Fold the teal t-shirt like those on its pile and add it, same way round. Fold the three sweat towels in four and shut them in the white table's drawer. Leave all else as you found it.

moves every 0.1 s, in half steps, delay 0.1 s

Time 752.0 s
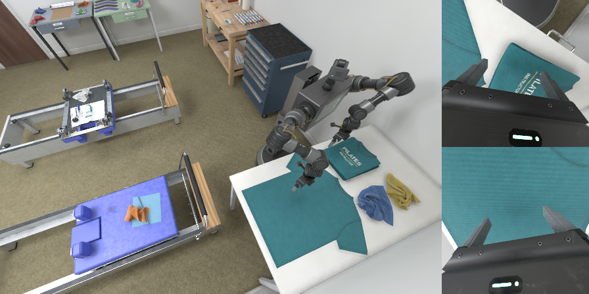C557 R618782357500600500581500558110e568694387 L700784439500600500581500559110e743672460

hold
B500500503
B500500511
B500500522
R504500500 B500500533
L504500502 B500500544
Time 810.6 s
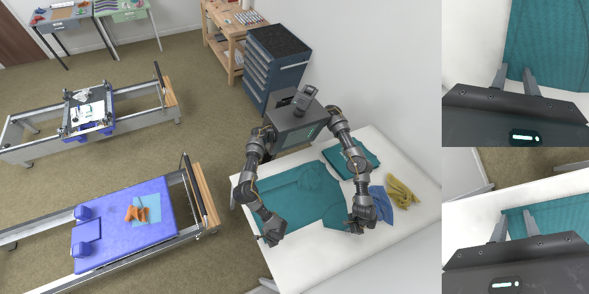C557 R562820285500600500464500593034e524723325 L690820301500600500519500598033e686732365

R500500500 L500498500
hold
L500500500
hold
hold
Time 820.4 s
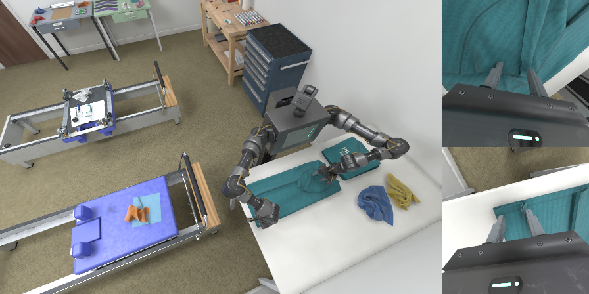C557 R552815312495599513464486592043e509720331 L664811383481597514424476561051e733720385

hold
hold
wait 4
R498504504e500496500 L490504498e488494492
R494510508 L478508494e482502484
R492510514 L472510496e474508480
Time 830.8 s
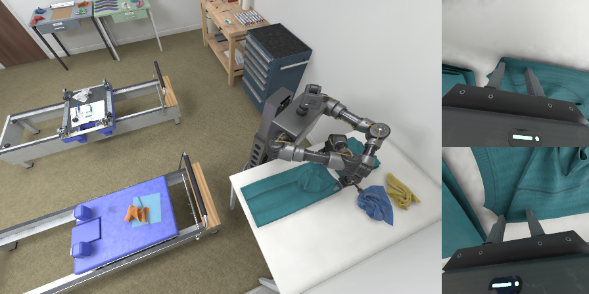C557 R677817416500600500407500464043e663721363 L697816363500600500406500465042e723720412

R500512500 L500512500
R500512500 L500512500
R500510500 L500510500
R500510500 L500510500
R500510500 L500508500
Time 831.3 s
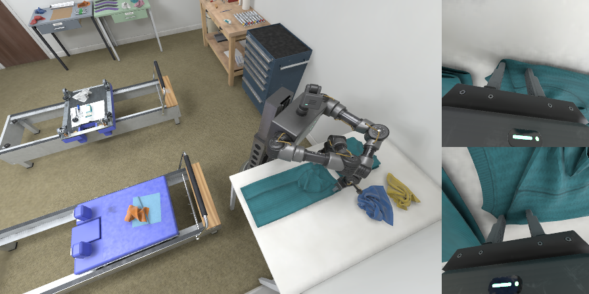C557 R677819416500600500407500464043e663723364 L697819363500600500407500464042e723723412

R500498500 L500498500
hold
hold
hold
hold
hold
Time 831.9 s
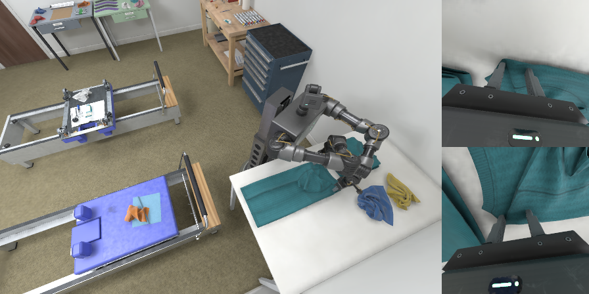C557 R677819416500600500407500464043e663723363 L697819363500600500407500464042e723723412

hold
R500502500 L500502500
R498504500 L500504500
hold
R500504500500500500490 L500504500500500500492
R498504500500500500490 L498506500
R496504498500500500490 L496506498500500500490
R494504498500500500490 L496506498500500500494
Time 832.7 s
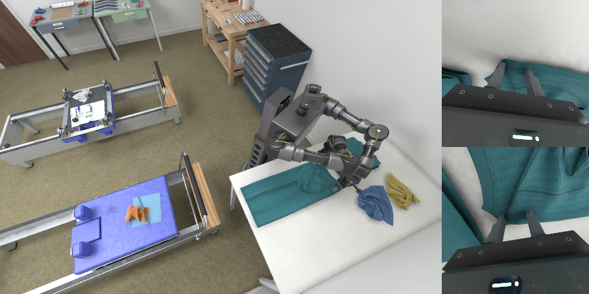C557 R677819416500600500407500464039e663724363 L697819363500600499407500464036e723723412

R494506496500500500490 L494506498500500500490
R494506496500500500490 L494506498
R492504496500500500490 L494506498502500498496
R492506496 L492506498
R492506496500500500492 L492506498500500500493
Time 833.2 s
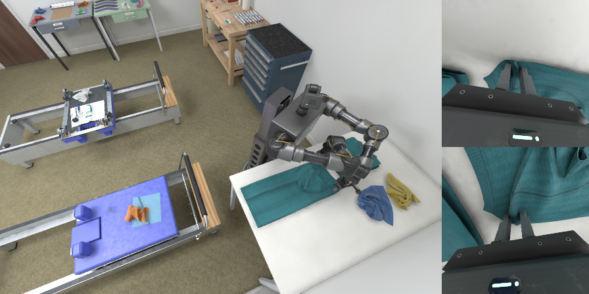C557 R675819416500600500407500464020e663724362 L695819362500600499407500464019e722723411

R492504496 L492508498
R494506498500500500496 L494508498500502500495
R494506498 L492506498
R492504496 L492506498502500500495
R492506496 L492506496
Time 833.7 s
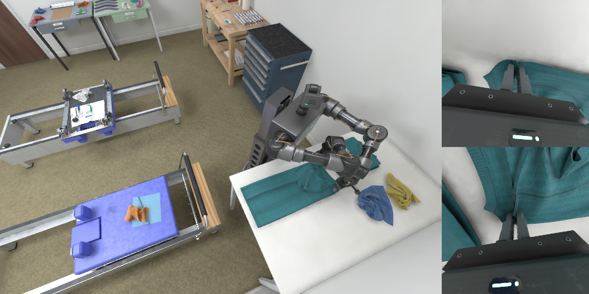C557 R674819415501600500407501464008e662724361 L694819362501600499407500464009e721723410

R492506496 L492506496
hold
hold
hold
hold
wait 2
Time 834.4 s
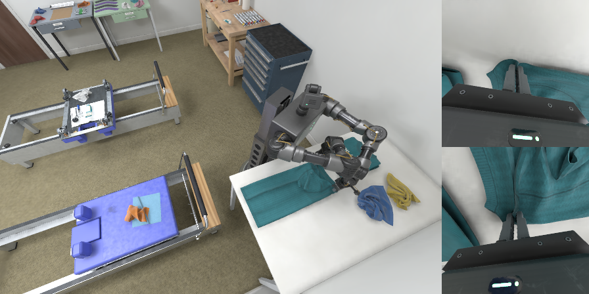C557 R673819414501600500407501464008e662724361 L693819362501600500407501464004e719723409

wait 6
R498494500500500502500 L496496498502502502500
R496482498 L496484498504502504500
R492468498502502502495 L492468496506502506500
R488456496 L490456494506502508500
R482452494 L482452494508500506500
R478452492502500502500 L478454492508500506500
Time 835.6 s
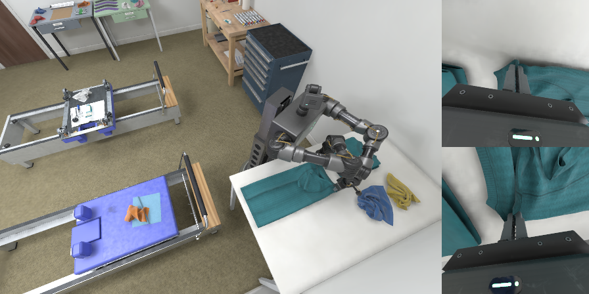C557 R671814414500600501406500465004e661719359 L691814361497600503406498465004e718720409

R476454492504500502500 L474454490508500506500
R474456490 L474456490508500506500
R474458490504500500500 L474458492506500506500e472468490
R474456490504500502500 L474458492504500504500e470460492
R474458492504500502500 L474456490504500502500e470462494
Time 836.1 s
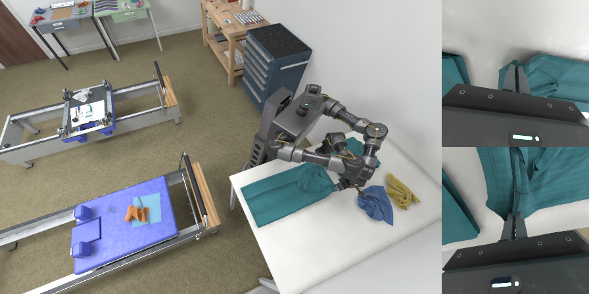C557 R665801412499600503406500465004e657711353 L685802359491599510407495465004e712713406

R474458492504500502500 L474456490502500502500e472468494
R472458490506500502500 L474458490502500502500
R472458490 L474458490502500502500e468468494
R472458490506500502500 L472458490502500502500e464462496
R472458490 L470458490502500502500
